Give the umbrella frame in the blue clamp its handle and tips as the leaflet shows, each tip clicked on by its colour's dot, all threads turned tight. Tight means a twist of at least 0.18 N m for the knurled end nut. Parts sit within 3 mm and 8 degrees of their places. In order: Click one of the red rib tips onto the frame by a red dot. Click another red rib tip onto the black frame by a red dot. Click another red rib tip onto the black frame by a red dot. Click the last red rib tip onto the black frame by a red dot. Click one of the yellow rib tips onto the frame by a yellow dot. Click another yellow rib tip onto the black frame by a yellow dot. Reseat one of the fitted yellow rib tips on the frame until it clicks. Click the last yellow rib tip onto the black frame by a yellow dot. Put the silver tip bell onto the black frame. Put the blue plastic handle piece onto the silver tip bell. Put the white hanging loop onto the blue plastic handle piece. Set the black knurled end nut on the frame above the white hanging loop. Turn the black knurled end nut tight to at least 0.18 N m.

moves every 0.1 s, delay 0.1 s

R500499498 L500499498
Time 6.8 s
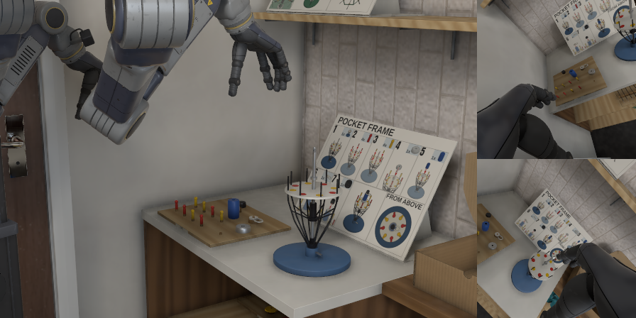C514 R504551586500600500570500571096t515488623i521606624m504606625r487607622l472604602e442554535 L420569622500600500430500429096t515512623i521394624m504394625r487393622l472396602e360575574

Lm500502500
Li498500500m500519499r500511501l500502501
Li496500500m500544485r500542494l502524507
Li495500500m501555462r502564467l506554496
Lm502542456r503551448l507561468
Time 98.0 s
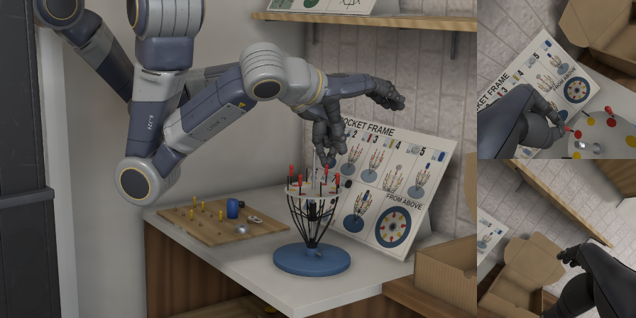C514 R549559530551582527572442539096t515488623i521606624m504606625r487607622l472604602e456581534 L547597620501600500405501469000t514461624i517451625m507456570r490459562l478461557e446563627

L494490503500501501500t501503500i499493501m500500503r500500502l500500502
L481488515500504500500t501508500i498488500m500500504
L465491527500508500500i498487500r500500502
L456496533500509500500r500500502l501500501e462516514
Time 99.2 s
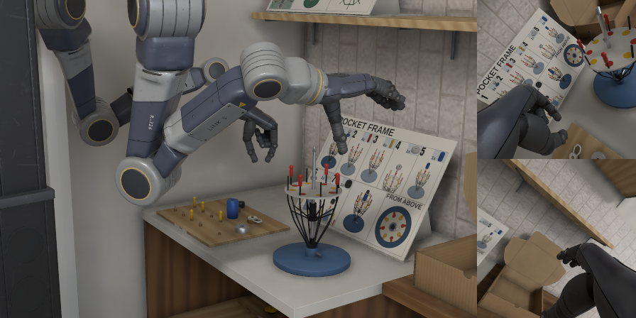C514 R549559531551582527572442539096t515488623i521606624m504606625r487607622l472604602e456581534 L507606653500600500400500502007t515469624i515438625m507456574r490460566l479461559e411577629

L465532528501509500500
L466532527501509500500
L468533525500509500500
L475537520500507501500
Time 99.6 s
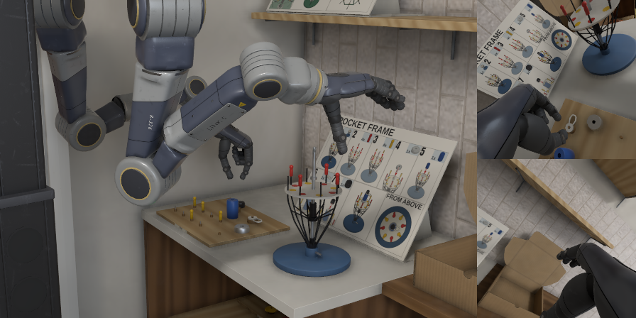C514 R549559531551582527572442539096t515488623i521606624m504606625r487607622l472604602e456581534 L492620665501600500401501516007t515469624i515438625m507456574r490460566l479461559e405579627

L483539513501505501500
L491533506501504500500
L496524502
L499513500
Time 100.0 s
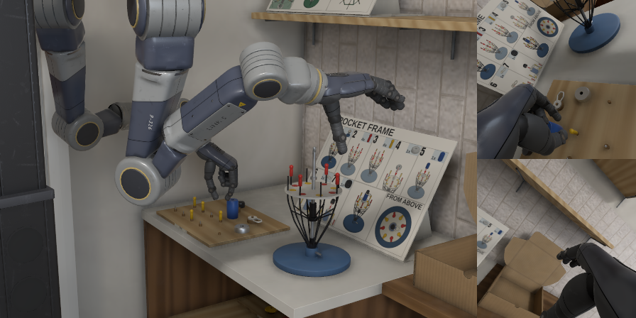C514 R549559531551582527572442539096t515488623i521606624m504606625r487607622l472604602e456581534 L486636670500600500403500523007t515469624i515438625m507456574r490460566l479461559e405578628

hold
hold
hold
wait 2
L500499498
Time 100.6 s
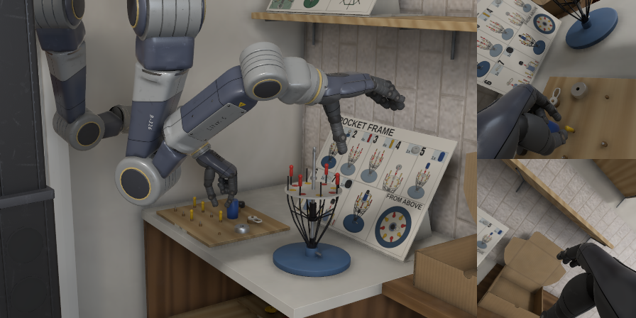C514 R549559531551582527572442539096t515488623i521606624m504606625r487607622l472604602e456581534 L486638670500600500403500523007t515469624i515438625m507456574r490460566l479461559e405578628

hold
L500499499
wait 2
L498506500
L497512500
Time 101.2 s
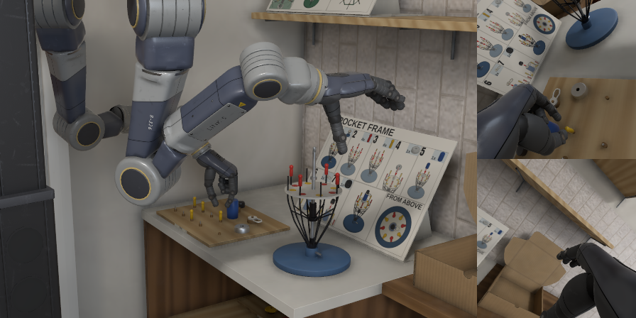C514 R549559531551582527572442539096t515488623i521606624m504606625r487607622l472604602e456581534 L486639670500600500403500523007t515469624i515438625m507456574r490460566l479461559e405578628

L498515499
L499514499t500496500i500504500
L499509500t500495500
Li500505500
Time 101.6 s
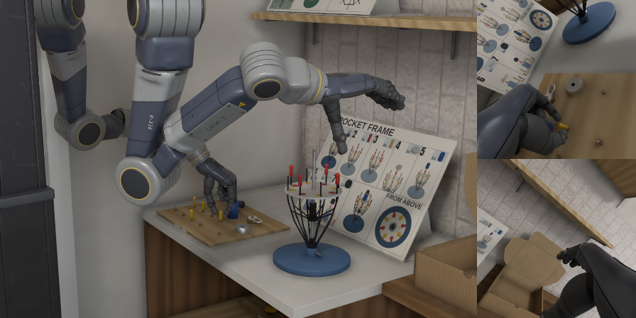C514 R549559531551582527572442539096t515488623i521606624m504606625r487607622l472604602e456581534 L485644670500600500403500523004t515467624i515439625m507456574r490460566l479461559e406578628

Lt500496500i501505500
Lt500496500i501505500
Lt500499500i500503500
Lt501495498i501505498m500500499r500500499
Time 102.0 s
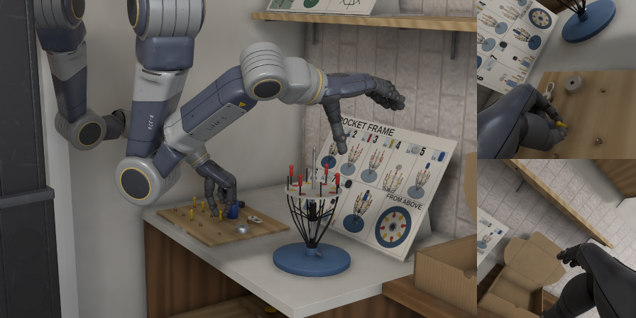C514 R549559531551582527572442539096t515488623i521606624m504606625r487607622l472604602e456581534 L485645670500600500403500523000t515464625i516443626m507456574r490460566l479461559e406578628

L500499499t501490496i502510496m500500497r500500497l500500498
L500492499t501486494i502513494
L500481498t501487495m500500497r500500497l501500497
L501468496500501500500t501487496i502513495m500500497r500500497e494500502
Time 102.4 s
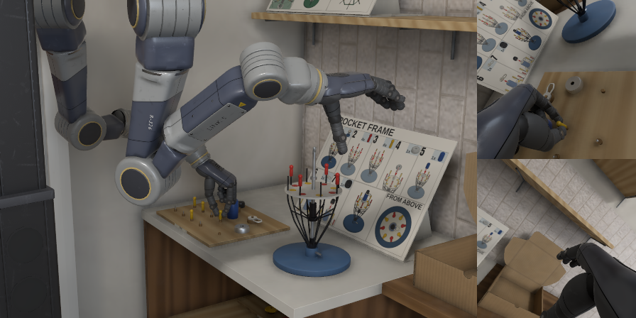C514 R549559531551582527572442539096t515488623i521606624m504606625r487607622l472604602e456581534 L485642670500600500403500523000t515463624i516445625m507456571r490460563l479461557e405579627

L504458492500502500500t502487496m500500497l501499498
L512457482500502500500m500500497r500500497l500500498
L520463471500502500500
L525467465500503500500m500500497r500499497l500500498
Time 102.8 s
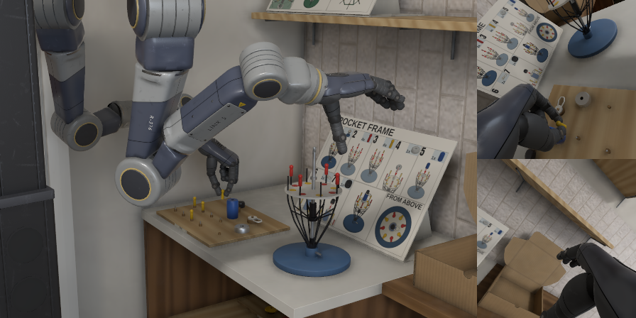C514 R549559531551582527572442539096t515488623i521606624m504606625r487607622l472604602e456582533 L490624663500600500403500526000t515462624i516445625m507456568r490460560l479460554e405579627

L526470463500503500500
L526471462499503500500m500500497r500499498l500499498
L526471463499503500500
L526471463500503500500m500499498r499499498l500499498
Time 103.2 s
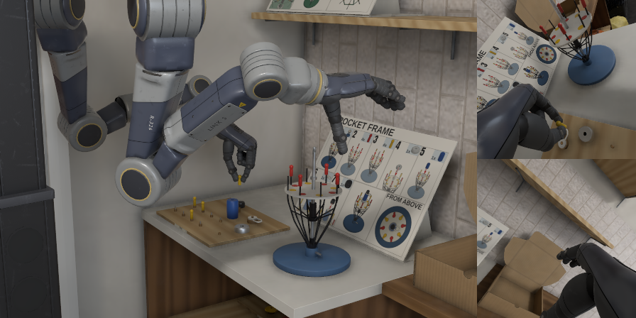C514 R550559531551582527572442539096t515488623i521606624m504606625r487607622l472604602e456582533 L501613649500600500404500529000t515462624i516445625m507456565r490459558l479460552e410578628

L526472462500503500500e517492512
L526472463500503500500
L526472463500503500500
L526474461500503500500
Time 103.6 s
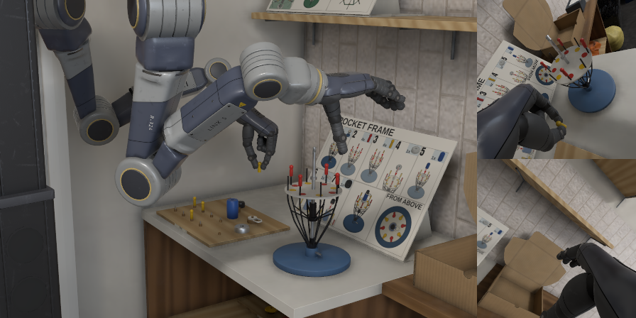C514 R549559531551582527572442539096t515488623i521606624m504606625r487607622l472604602e456582534 L514599631499600500406499534000t515462624i516445625m507455564r490458556l478459551e419574633

L527477460499503499500
L529482459499503499500
L530487458500503500500
L530492457500503500500
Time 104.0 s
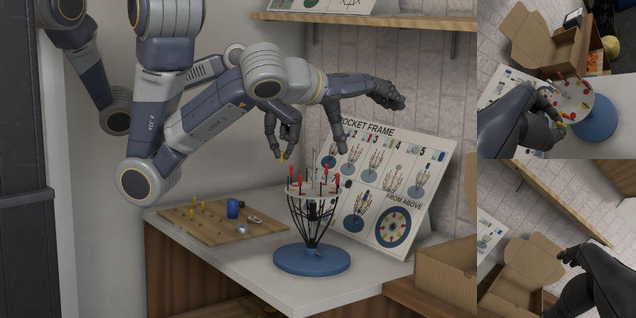C514 R550559531551582527572442539096t515488623i521606624m504606625r487607622l472604602e456582534 L525592615500600500407500538000t515462624i516445625m507455563r490458556l478459551e433568634

L529497457500503499500
L528501459500503499500e529486491
L525504463
L515510478500501499500
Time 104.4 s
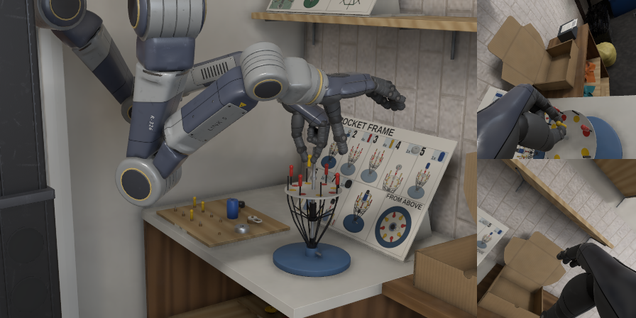C514 R550559530551582527572442539096t515488623i521606624m504606625r487607622l472604602e456581534 L538591597499600500409499542000t515462624i516445625m507455563r490458556l478459551e446562630

L504514493
L499511501
hold
hold
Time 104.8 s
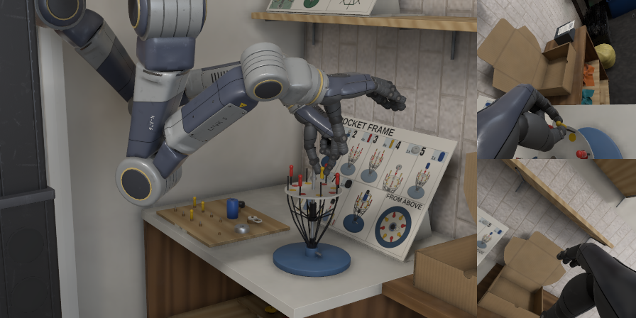C514 R550559530551582527572442539096t515488623i521606624m504606625r487607622l472604602e456581534 L541596593500600500410500543000t515462624i516445625m507455563r490458556l478459551e446563628

L498499500
hold
L499502500
L499505500
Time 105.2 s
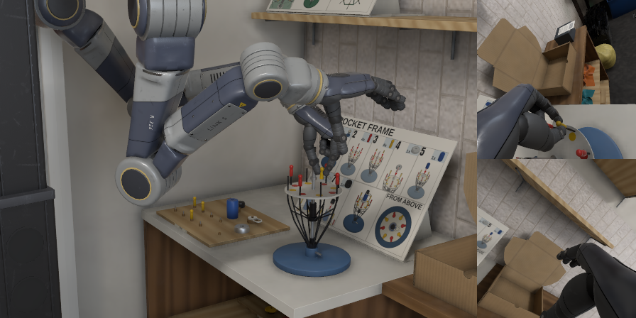C514 R550559530551582527572442539096t515488623i521606624m504606625r487607622l472604602e456581534 L540596594500600500409500543000t515462624i516445625m507455563r490458556l478459551e446563628

L498505500
L498504500
L499504500
L499505500
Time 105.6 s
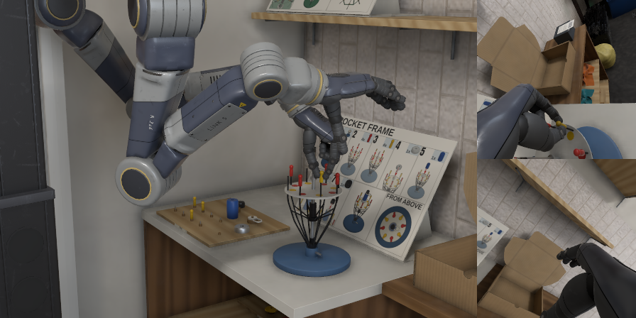C514 R550559530551582527572442539096t515488623i521606624m504606625r487607622l472604602e456581534 L540598594500600500409500543000t515462624i516445625m507455563r490458556l478459551e445564628

hold
hold
hold
L498501500
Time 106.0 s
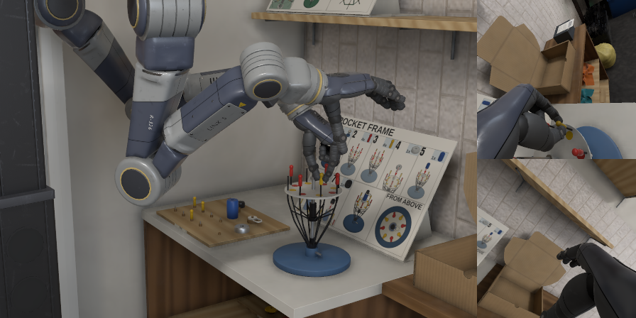C514 R550559530551582527572442539096t515488623i521606624m504606625r487607622l472604602e456581534 L540599594500600500409500543000t515462624i516445625m507455563r490458556l478459551e445564628

L498502501
L498504501
L498506500
hold
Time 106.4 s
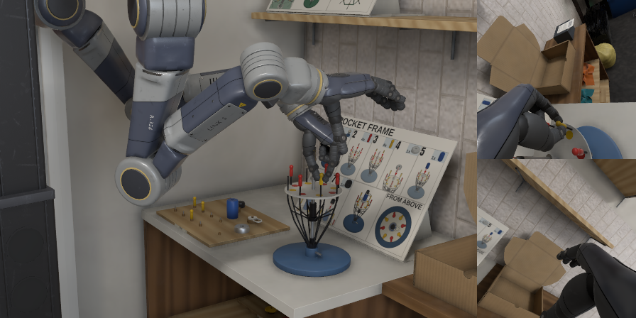C514 R550559530551582527572442539096t515488623i521606624m504606625r487607622l472604602e456581534 L540599594501600500409501542000t515462624i516445625m507455563r490458556l478459551e444565628

hold
hold
Lt501494498i501507498
L498503500t500499500i500500501
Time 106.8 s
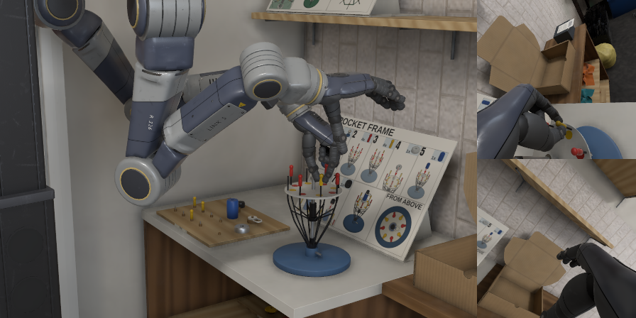C514 R549559530551582527572442539096t515488623i521606624m504606625r487607622l472604602e456581534 L540599594501600500409501542000t515462624i516445625m507455563r490458556l478459551e444565628

L498502500t500502500i500498500
L498500500t500503500i500498499
L499494500t500504500i500497499
L499487499t500497501i499500500m499502511r500502510l501502509
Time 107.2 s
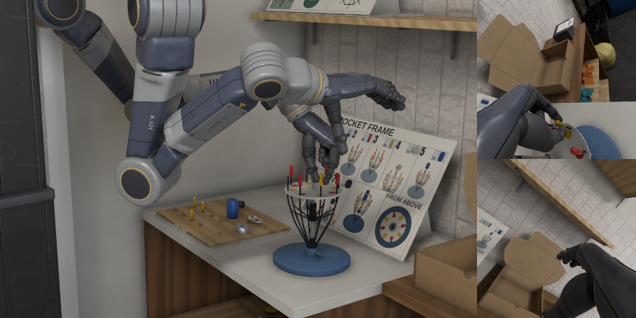C514 R550560531551582527572443539096t515488623i521606624m504606625r487607622l472604602e456581534 L540600594500600500410500543001t515465624i516442625m507455563r490458556l478459551e445565628

L499484499i499499501
L499486499i500499500
L499492499t500494500l500500502
L499498499t501492497i502509497m500499500
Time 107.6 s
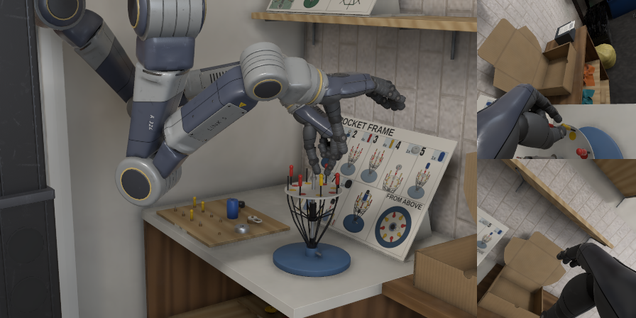C514 R550559530551582527572442539096t515488623i521606624m504606625r487607622l472604602e456581534 L540594594500600500410500543000t515461625i516441625m506457574r490460566l479461560e446563628

L499501500t502480491i503521492m500500497r500499498l500500498
L499502500t500499500i500502501m501500500r501500500l501500500
L499504500i500500502m500500501r500500501l501500500
L498505500i500501501r500500501l500500501
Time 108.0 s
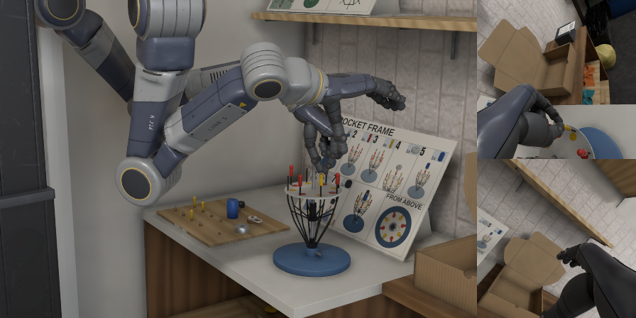C514 R550559530551582527572442539096t515488623i521606624m504606625r487607622l472604602e456581534 L540595594500600500410500543000t515457624i516444626m506457574r490460566l479461559e446563628

L498506500i501505500
L498508500t502486495i503516494m500500498r500500498l500500499
L499510500t504474488i506528486m500500497r500500497l501500497
L499511500t505468483i507533481m500500497
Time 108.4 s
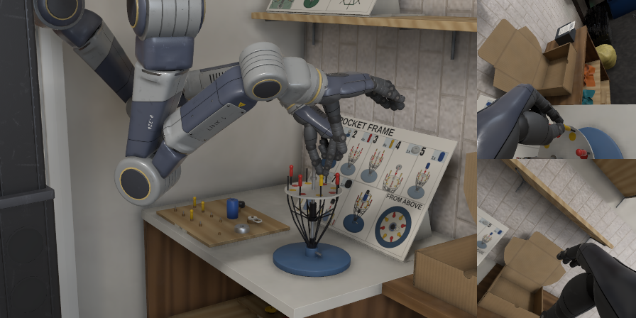C514 R549559530551582527572442539096t515488623i521606624m504606625r487607622l472604602e456581534 L540596594501600500409501543000t514456624i517447626m506456573r490460565l479461559e445564628

L499509499t504473487i505527486m500500497r500500497l501500497
Lt504479491i504522490m500500497r500500497
Lt504485494i503516493m500500497l500500498
Lt504490497i502511496m500500497r500499498l500499499
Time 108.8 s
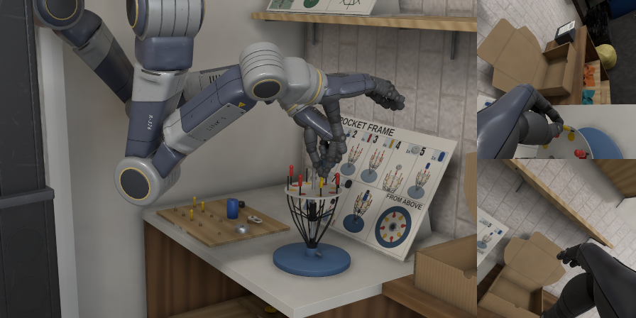C514 R549559530551582527572442539096t515488623i521606624m504606625r487607622l472604602e456581534 L540597593501600500410501543000t512455623i517447626m506456569r490460561l479461556e445564628

L498506500t504494498i501508497m500500499r500499499
L498499500t503498499i500505498m500500501r500499501l500500501
L496490502t503507500i499497499m500500505r500500502l500500503
L487484512500498500500t502513501i499492500m500500506
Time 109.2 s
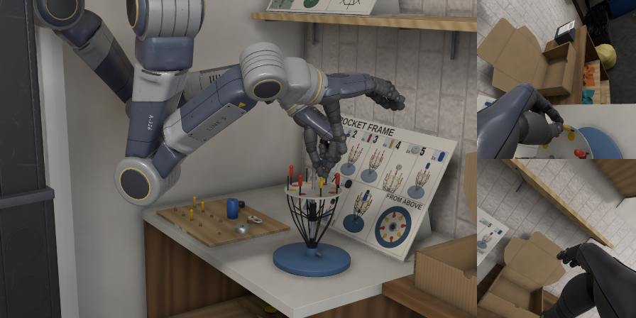C514 R550560531551582527572443539096t515488623i521606624m504606625r487607622l472604602e456582534 L540596594500600500410500543000t513456624i516446626m506456568r490459561l479460555e445564628

L476483524500496500500m500500505r500500502l500500503e482505514
L467491532500496500500r500500502
L464499536500496500500t500503500r500500502
L464507537500496501500r500500502l500500501
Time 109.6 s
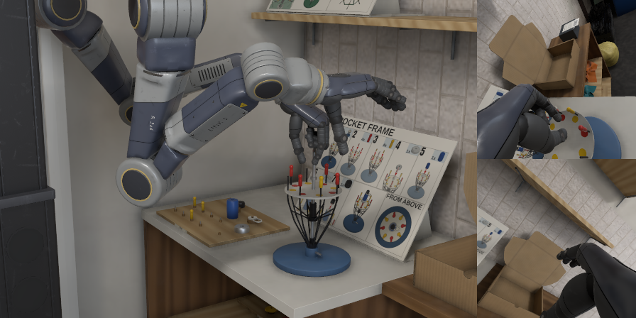C514 R549559530551582527572442539096t515488623i521606624m504606625r487607622l472604602e456582533 L528591607501600500407501537006t515468625i516438626m506456574r490459564l479461559e434569633

L465512537500495501500r500500502
L466515536500495500500
L466517535500496500500
L466519534500496501500
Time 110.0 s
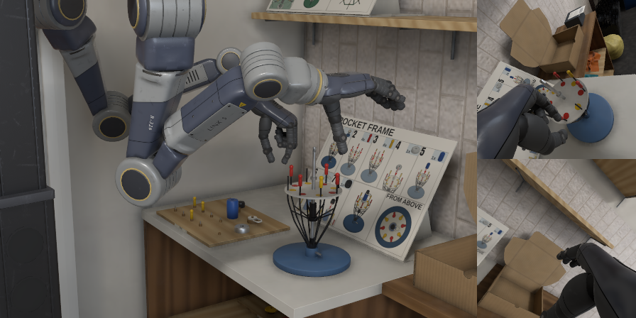C514 R550559531551582527572443539096t515488623i521606624m504606625r487607622l472604602e456582533 L513598623501600500405501530006t515468624i516438626m506456574r490459566l478461559e418576629

L466519534500495501500
L466519535500495500500
L467519535501496500500
L467519534501496501500
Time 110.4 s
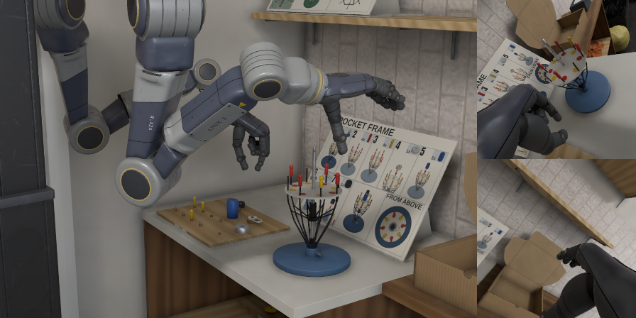C514 R549559531551582527572442539096t515488623i521606624m504606625r487607622l472604602e456582533 L501605636501600499403501524006t515468624i516438626m506456574r490459566l478460559e406581621

L467519534500496501500e484504488
L467519535500495500500
L467519535500495500500
L466519534500495500500
